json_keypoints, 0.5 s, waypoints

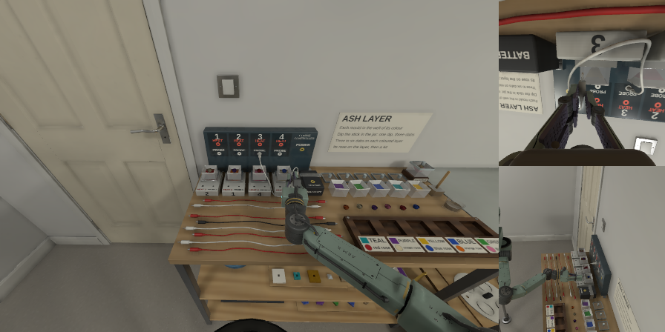R 785 -163 892, 99 -13 -6, 13 99 -2, 11. Base. Camera 243 1 1345, 81 1 -59, 2 -100 0
{"arm": {"points": [666.1, -146.6, 899.5, 782.7, -177.8, 892.2, 786.8, -147.6, 891.7]}, "base": [0.0, 0.0, 0.000]}

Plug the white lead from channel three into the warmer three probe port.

{"arm": {"points": [667.3, -149.1, 889.5, 784.7, -175.3, 883.0, 787.4, -155.5, 882.3]}, "base": [-0.2, -0.2, 0.000]}
